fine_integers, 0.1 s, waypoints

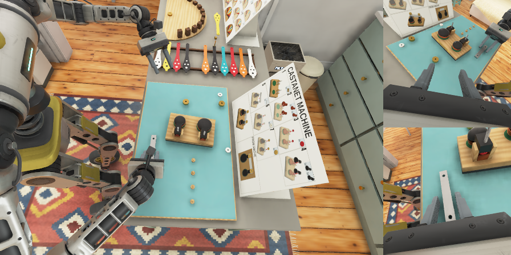R 339 -159 29, 19 72 -67, 97 -26 0, 35. L 446 146 150, 28 -77 -57, -94 -34 0, 54. Base. Camera 367 -435 745, 18 44 -88, 97 -24 8
33949,-15865,2913,-19759,-15165,-8817,3456,44575,14591,15007,19586,-13759,10217,5401,0,0,0

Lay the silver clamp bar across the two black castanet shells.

33919,-15892,2718,-19856,-15092,-8853,3456,44583,14602,14995,19540,-13793,10186,5401,-75,0,0
